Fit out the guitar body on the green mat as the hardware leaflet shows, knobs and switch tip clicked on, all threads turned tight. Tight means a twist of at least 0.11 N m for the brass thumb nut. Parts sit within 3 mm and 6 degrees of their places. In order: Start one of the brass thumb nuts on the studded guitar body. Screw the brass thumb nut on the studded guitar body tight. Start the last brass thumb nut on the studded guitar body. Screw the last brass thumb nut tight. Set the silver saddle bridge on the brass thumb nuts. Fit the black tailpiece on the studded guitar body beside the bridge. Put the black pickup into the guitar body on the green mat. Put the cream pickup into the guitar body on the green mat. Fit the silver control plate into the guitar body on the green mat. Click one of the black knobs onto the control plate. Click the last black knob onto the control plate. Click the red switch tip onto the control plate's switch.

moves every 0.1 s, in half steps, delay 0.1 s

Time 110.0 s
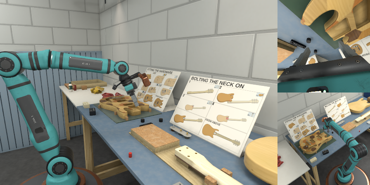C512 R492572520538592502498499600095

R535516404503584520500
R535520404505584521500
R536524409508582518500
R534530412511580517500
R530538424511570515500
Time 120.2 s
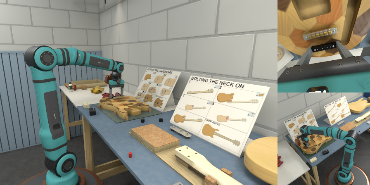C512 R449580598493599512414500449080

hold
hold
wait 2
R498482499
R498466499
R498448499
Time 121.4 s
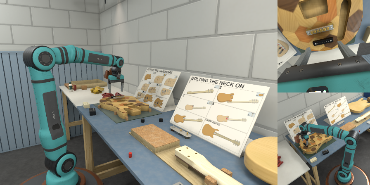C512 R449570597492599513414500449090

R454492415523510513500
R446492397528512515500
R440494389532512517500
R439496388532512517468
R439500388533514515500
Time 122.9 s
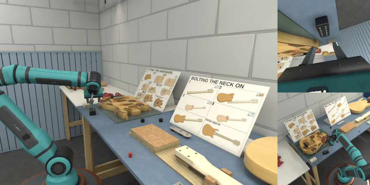C512 R418576540479569569405501470058

R496528488
R500514494499500502500
hold
hold
hold
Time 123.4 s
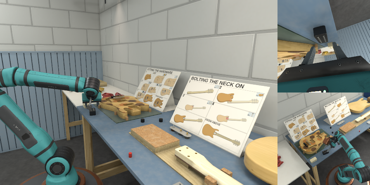C512 R417580538478568570404500471058

hold
hold
R502500501
hold
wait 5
R501508503
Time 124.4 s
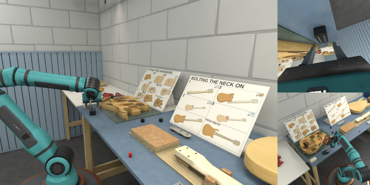C512 R417580538478568570404500471058

R500518506
R497528512
R497534514
R495532513
R498524510
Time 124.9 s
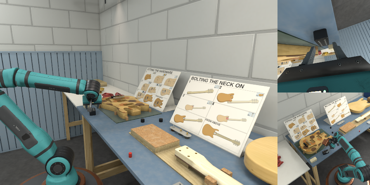C512 R417585541478568570404500471058

R498514506
hold
hold
hold
R502498501500500500460
R502498501500500500460
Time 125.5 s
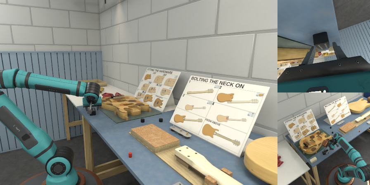C512 R416588542478568570404500471058

R500498500500500500460
R501498498500500500490
R501498498500500500490
R501498498500500500490
hold
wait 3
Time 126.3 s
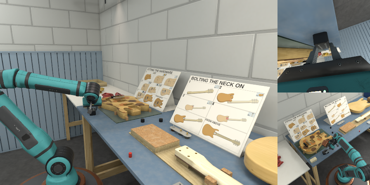C512 R416588542478568570404500471039

R502482501
R507464503500504500500
R522444515500518500500
R540434531500534500500
R560430545503550499500
R575430555503562499500
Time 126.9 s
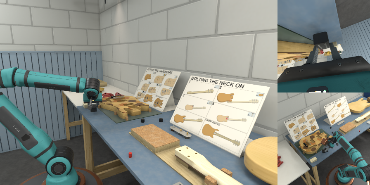C512 R419581544484569571402499478039

R582434560503570499500
R586438561501572498500
R587448562501572498500
R589458563503572499500
R586470561503568497500
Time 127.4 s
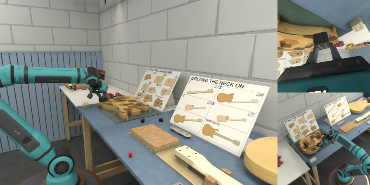C512 R435568555518570569403500525039

R581482557503564497500
R575492555503560497500
R573504554503556499500
R571512554501554498500
R568518552501552498500
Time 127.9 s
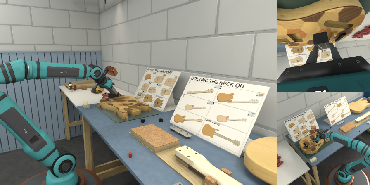C512 R452565567547569555424499566039

R560524545501546496500
R543526532501534496500
R527524519501522498500
R512516509
hold
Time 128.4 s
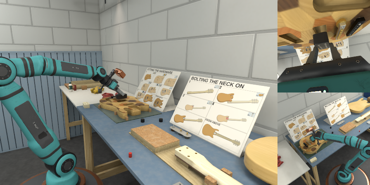C512 R464570575562568539447500585039

hold
hold
hold
hold
R496498499
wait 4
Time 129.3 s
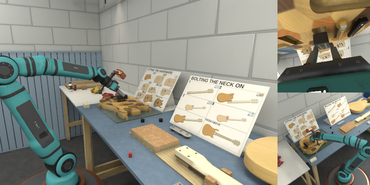C512 R464572576562568538449500586039

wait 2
R498500499
R498504499
R499508497
R499510497
R499512497
R498512499
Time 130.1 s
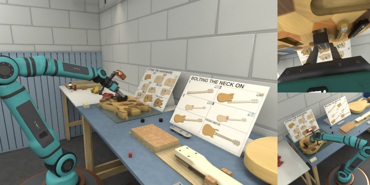C512 R464573576562568538449500586039

R498512499
R498512499
R498512499
R498512499
R498512499
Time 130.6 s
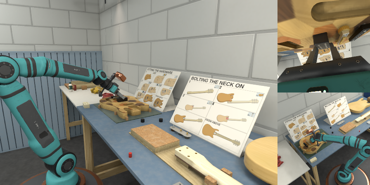C512 R464577576562568538449500586039

R498514499
R498514499
R499512497
R499508497
hold
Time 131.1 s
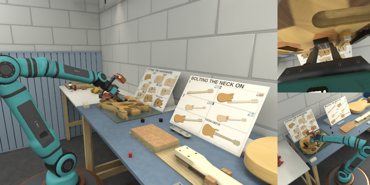C512 R464580576562569538449500586039

R498500499
hold
hold
R498498499
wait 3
R498498499500500500511
hold
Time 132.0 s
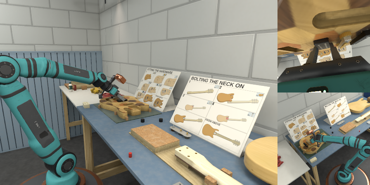C512 R464580576563568538449500586041

hold
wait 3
R500484500
R500468500
R500450500
R498442499
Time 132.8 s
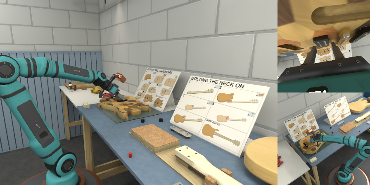C512 R464577576563568538449500586050

R494450498500496500500
R486464499501490498500
R463480501501476498500
R438488504501460498500
R412492504503446499500
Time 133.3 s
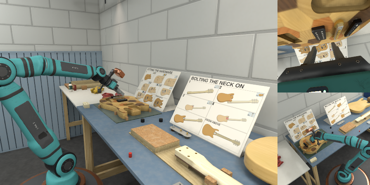C512 R461569576560568542442500581050

R397492505503436497500
R389494504503430499500
R385496504503426499500
R380500505504424500508
R374502504506420500500
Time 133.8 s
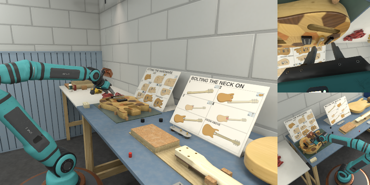C512 R440569577535567565412501547052

R369502500506418500500
R367506500506416500500
R368512498506418502500
R370520497504418501500
R382530495503426503500
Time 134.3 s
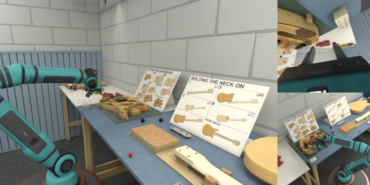C512 R413570577494564576400501491058

R402542494503436503500
R429546494501454503500
R458546497501472503500
R479534498499486502500
R492520499
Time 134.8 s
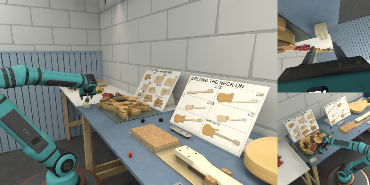C512 R397579576467563570410501456058

hold
hold
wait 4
R501500503
hold
hold
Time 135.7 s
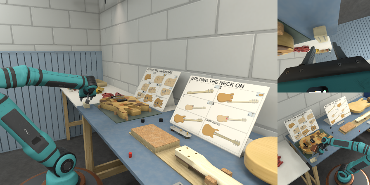C512 R396580576465563569411500455058

hold
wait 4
R499508504
R495518507
R493528512
R492534516
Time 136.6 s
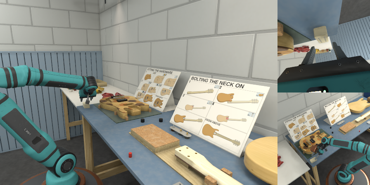C512 R396582577465563570411500455058

R492530514
R494524510
R495514507
hold
hold
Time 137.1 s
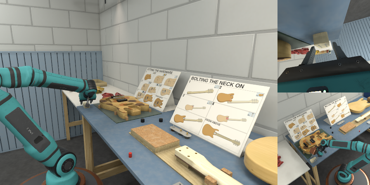C512 R395588580465563569411500455058

hold
R500498500500500500460
R500498500500500500460
R500498500500500500460
R500498500500500500490
